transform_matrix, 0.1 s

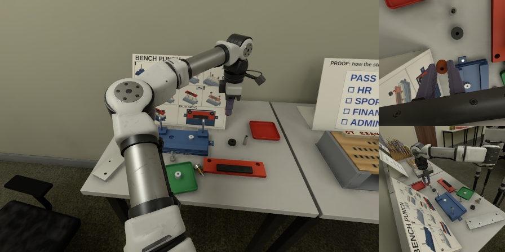R 813 -97 135, 0 -1 -100, -100 3 0, 19. Base. Head 5 40. Camera 255 7 514, 76 6 -64, 8 -100 0
matrix: -0.025 -1.000 -0.002 0.813 -1.000 0.025 -0.009 -0.097 0.009 0.002 -1.000 0.135; gripper: 0.019
base: 0.000 0.000 0.000
head: 0.080 0.699

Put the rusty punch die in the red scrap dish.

matrix: -0.025 -1.000 0.003 0.825 -1.000 0.025 -0.012 -0.156 0.012 -0.003 -1.000 0.128; gripper: 0.010
head: 0.079 0.699
